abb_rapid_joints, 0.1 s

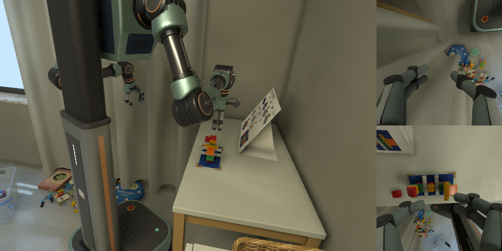R joints -17 32 127 32 -105 169, 317 -322 174, -1 -1 -100, -86 -50 1, 50, tips 0 -34 131, 12 33 132, -12 32 132. L joints -30 8 130 0 -80 -1, 332 277 135, 34 9 -94, -94 13 -33, 43, tips 0 31 145, 12 -30 147, -12 -30 147. Torso joints 790. Base. Camera -470 -796 569, 71 58 -40, 65 -76 6
T_ROB_R: MoveAbsJ [-17.0,32.4,127.3,31.7,-105.4,169.3], vmax, fine, tool0;
T_ROB_R: g_MoveTo 49.6;
T_ROB_R: Set_thumb [0.0,-34.2,130.9];
T_ROB_R: Set_index [11.5,32.7,131.8];
T_ROB_R: Set_middle [-11.5,32.4,132.2];
T_ROB_L: MoveAbsJ [-30.1,7.9,130.2,0.0,-80.4,-1.3], vmax, fine, tool0;
T_ROB_L: g_MoveTo 43.4;
T_ROB_L: Set_thumb [0.0,31.0,145.3];
T_ROB_L: Set_index [11.5,-29.5,146.5];
T_ROB_L: Set_middle [-11.5,-29.6,146.5];
Set_torso [790.0];
Set_base [0.0,0.0,0.0];

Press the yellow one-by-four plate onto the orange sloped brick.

Stop;
